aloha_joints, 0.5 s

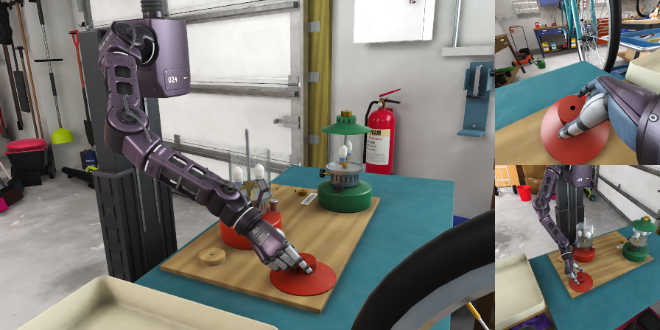R joints 40 42 -68 58 -6 -18 141, 621 -301 871, 53 47 -71, 66 -75 0, 45, tips 13 -1 106, 13 77 106, 5 37 62, -8 34 55, -18 33 50. Torso joints 803. Base. Camera 870 -968 1281, -46 84 -28, 88 47 -4
[0.696, 0.729, -1.184, 1.009, -0.097, -0.316, 2.458, 0.56, 0.013, -0.001, 0.106, 0.013, 0.077, 0.106, 0.005, 0.037, 0.062, -0.008, 0.034, 0.055, -0.018, 0.033, 0.050, 0.803, 0.000, 0.000, 0.000]

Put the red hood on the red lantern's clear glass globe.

[0.691, 0.717, -1.174, 0.990, -0.108, -0.309, 2.460, 0.41, 0.013, 0.010, 0.106, 0.013, 0.066, 0.107, 0.005, 0.036, 0.060, -0.008, 0.034, 0.053, -0.018, 0.033, 0.048, 0.803, 0.000, 0.000, 0.000]
